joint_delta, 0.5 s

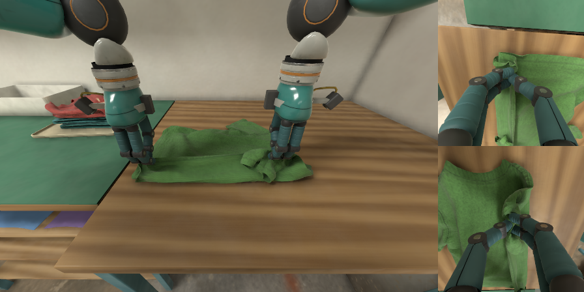R joints 87 48 -89 97 88 -71 -113, 455 -129 58, 0 0 -100, -100 -1 0, 0, tips 0 -5 146, 12 5 147, -12 5 147. L joints 77 52 -78 100 -98 78 65, 446 161 52, -1 0 -100, 100 1 -1, 0, tips 0 3 146, 12 -3 146, -12 -7 147. Torso joints 486. Base. Head 0 36. Camera 196 0 259, 81 0 -58, 0 -100 0

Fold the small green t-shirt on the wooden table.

R483463504406526494433501t500529482i500478488m500478488 L495472497432515500455500t500472482i500519489m500523488 B500500500 E500500
